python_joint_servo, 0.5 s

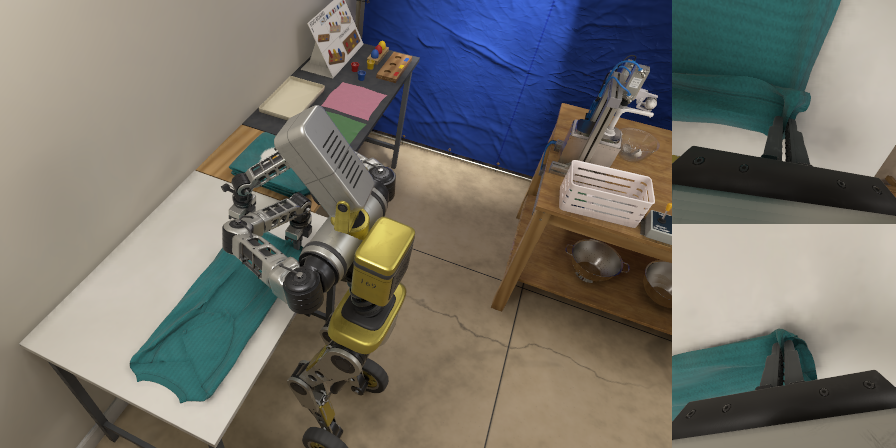R joints 85 25 -110 78 -94 63 -129, 524 -130 37, 11 1 -99, 7 -100 0, 4. L joints 80 -16 -108 83 -102 74 107, 300 -150 34, 6 0 -100, 7 -100 0, 6. Torso joints 430. Base. Camera -325 833 1385, 30 -62 -73, -88 -48 4
right.servo_j([1.490, 0.441, -1.923, 1.355, -1.649, 1.105, -2.249])
right.gripper.move(0.004)
left.servo_j([1.389, -0.276, -1.892, 1.449, -1.773, 1.299, 1.859])
left.gripper.move(0.006)
torso.move(0.430)
base.move(0.000, 0.000, 0.000)

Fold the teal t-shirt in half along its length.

right.servo_j([1.532, 0.457, -1.919, 1.388, -1.625, 1.134, -2.245])
right.gripper.move(0.006)
left.servo_j([1.425, -0.272, -1.855, 1.474, -1.745, 1.332, 1.863])
